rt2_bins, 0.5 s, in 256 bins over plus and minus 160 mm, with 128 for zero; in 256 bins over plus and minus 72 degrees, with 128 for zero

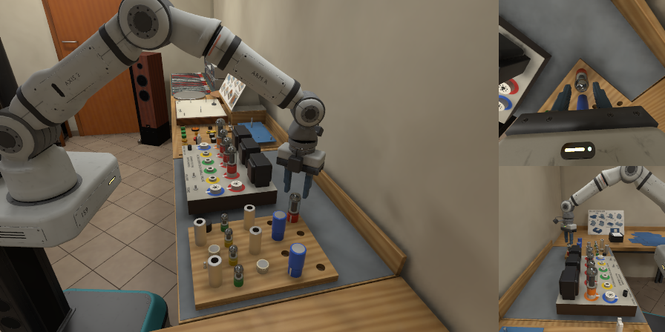R 718 19 120, 0 0 -100, 86 -50 0, 42. Base. Camera 589 -606 532, 0 88 -48, 100 1 3

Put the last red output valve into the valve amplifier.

0 128 129 100 128 128 128 159 128 128 128
